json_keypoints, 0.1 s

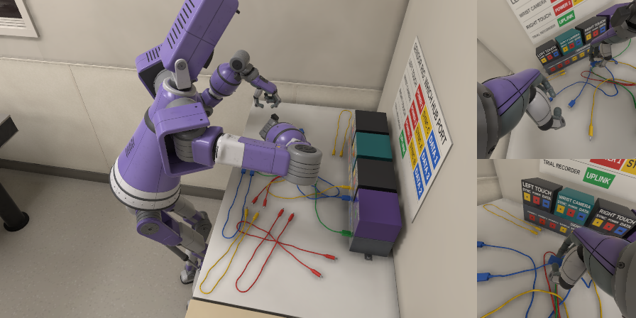R 467 -73 86, 15 31 -94, 89 -45 0, 5, tips 19 32 107, 18 59 109, 7 44 63, -10 42 56. L 421 153 169, -2 -17 -98, -89 45 -6, 14, tips 17 -26 107, 17 -68 108, 6 -43 74, -10 -40 66. Base. Camera -40 -968 1041, 20 69 -69, 95 -31 -3
{"right": {"points": [448.7, -109.7, 198.6, 455.9, -67.4, 85.9, 477.8, -78.4, 85.9], "thumb": [19.4, 32.3, 107.3], "index": [18.2, 59.1, 109.1], "middle": [6.6, 44.4, 63.3], "ring": [-9.8, 42.2, 55.7]}, "left": {"points": [422.5, 173.9, 287.1, 405.3, 160.9, 167.8, 435.9, 145.5, 170.0], "thumb": [17.0, -26.3, 106.6], "index": [17.3, -67.9, 107.9], "middle": [6.2, -43.4, 74.3], "ring": [-9.9, -40.0, 65.7]}, "base": [0.0, 0.0, 0.000]}

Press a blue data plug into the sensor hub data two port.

{"right": {"points": [440.0, -141.6, 200.4, 461.2, -104.1, 87.9, 475.9, -117.6, 87.9], "thumb": [20.9, 57.2, 90.8], "index": [23.6, 35.3, 91.5], "middle": [6.6, 44.4, 63.2], "ring": [-9.8, 42.2, 55.6]}, "left": {"points": [422.5, 173.8, 287.3, 405.5, 160.8, 168.0, 435.8, 145.5, 170.3], "thumb": [16.8, -26.3, 105.8], "middle": [6.2, -43.6, 73.8], "ring": [-10.5, -40.1, 65.3]}, "base": [0.1, -0.1, 0.000]}
